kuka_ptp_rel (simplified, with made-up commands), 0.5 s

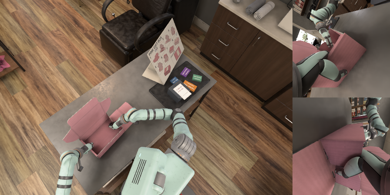R joints 34 46 -34 114 71 -60 -35, 500 -120 23, 61 2 -79, -2 100 1, 6, tips 12 31 104, 17 50 105, 1 49 104. L joints 47 45 -39 102 100 -77 -22, 483 99 25, 17 -5 -98, -2 100 -5, 3, tips 14 -33 102, 15 -49 103, 3 -50 103. Torso joints 238. Base. Camera 78 81 1252, 29 -36 -89, -73 -68 4

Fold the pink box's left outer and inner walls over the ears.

R: GRIP(27.8)
R: SET_thumb({thumb_x 0.6, thumb_y -5.4, thumb_z -0.2})
R: SET_index({index_x 0.5, index_y 2.4, index_z 0.3})
R: SET_middle({middle_x 3.2, middle_y 4.8, middle_z 0.3})
L: GRIP(0.0)
